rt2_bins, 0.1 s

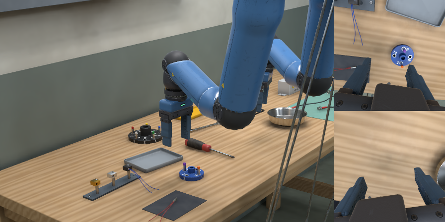R 379 -457 131, 8 2 -100, 22 -98 0, 94. L 449 -17 133, 3 0 -100, -18 -98 0, 69. Base. Camera -376 1274 685, 53 -80 -29, -84 -54 -3

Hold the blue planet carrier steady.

0 139 147 126 130 120 147 0 124 126 126 126 125 111 99 128 128 128
